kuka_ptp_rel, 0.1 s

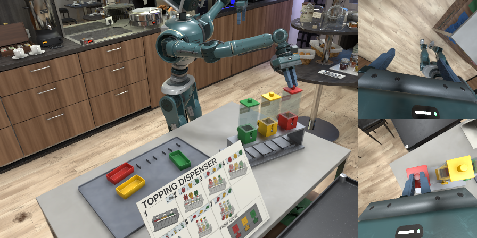R joints 96 29 -78 42 -123 85 52, 700 -387 320, 40 -35 -85, -66 -75 1, 15. L joints 157 64 -116 116 -50 110 -128, 301 292 430, 0 0 -100, 0 -100 0, 110. Torso joints 494. Base. Camera 762 -1593 831, -39 77 -50, 91 42 -6

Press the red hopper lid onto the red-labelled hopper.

R: PTP_REL {A1 -0.21, A2 0.14, A3 -0.03, A4 0.23, A5 -0.01, A6 -0.13, A7 0.16}
R: GRIP(0.0)
